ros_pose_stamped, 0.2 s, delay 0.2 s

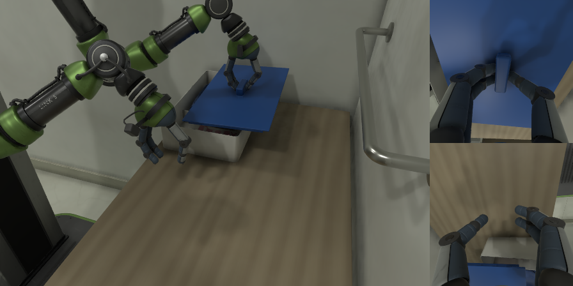R 482 64 132, 17 1 -99, -98 5 -17, 46, tips 0 -32 145, 12 31 147, -12 31 146. L 550 428 153, 1 0 -100, 100 3 1, 15, tips 0 17 144, 12 -15 146, -12 -15 147. Base. Camera 774 -431 574, -28 76 -58, 94 34 -1
right_pose: {position: {x: 0.4819, y: 0.0639, z: 0.1316}, orientation: {x: -0.686, y: 0.722, z: -0.056, w: 0.064}}
right_gripper: {position: 0.0462}
right_thumb: {thumb_x: 0.0000, thumb_y: -0.0320, thumb_z: 0.1452}
right_index: {index_x: 0.0115, index_y: 0.0311, index_z: 0.1466}
right_middle: {middle_x: -0.0115, middle_y: 0.0314, middle_z: 0.1463}
left_pose: {position: {x: 0.5498, y: 0.4279, z: 0.1535}, orientation: {x: 0.698, y: 0.717, z: 0.003, w: 0.002}}
left_gripper: {position: 0.0152}
left_thumb: {thumb_x: 0.0000, thumb_y: 0.0174, thumb_z: 0.1442}
left_index: {index_x: 0.0115, index_y: -0.0150, index_z: 0.1462}
left_middle: {middle_x: -0.0115, middle_y: -0.0148, middle_z: 0.1465}
base: {forward: 0.0000, left: 0.0000, turn_left: 0.000}

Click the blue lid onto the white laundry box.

right_pose: {position: {x: 0.4818, y: 0.0639, z: 0.1317}, orientation: {x: -0.686, y: 0.722, z: -0.056, w: 0.064}}
right_gripper: {position: 0.0465}
right_thumb: {thumb_x: 0.0000, thumb_y: -0.0318, thumb_z: 0.1452}
right_index: {index_x: 0.0115, index_y: 0.0312, index_z: 0.1465}
right_middle: {middle_x: -0.0115, middle_y: 0.0315, middle_z: 0.1463}
left_pose: {position: {x: 0.5134, y: 0.4324, z: 0.1521}, orientation: {x: 0.698, y: 0.717, z: 0.002, w: 0.002}}
left_gripper: {position: 0.0006}
left_thumb: {thumb_x: 0.0000, thumb_y: -0.0144, thumb_z: 0.1263}
left_index: {index_x: 0.0115, index_y: 0.0110, index_z: 0.1324}
left_middle: {middle_x: -0.0115, middle_y: 0.0124, middle_z: 0.1334}
base: {forward: 0.0000, left: -0.0002, turn_left: 0.000}
